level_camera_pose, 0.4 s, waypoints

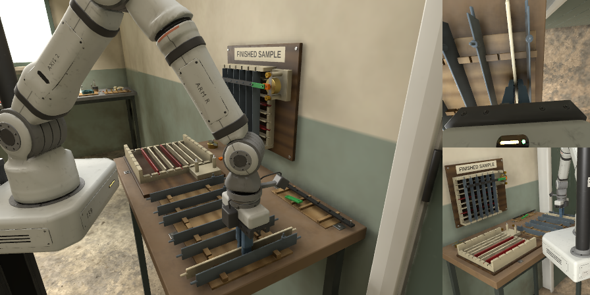R 38 412 479, 0 100 0, 47 0 -88, 7. Base. Camera 423, -1 34 94, 100 3 0
R509603370500600500547500412007 B500500500

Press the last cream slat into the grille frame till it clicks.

R509602370500600500547500412000
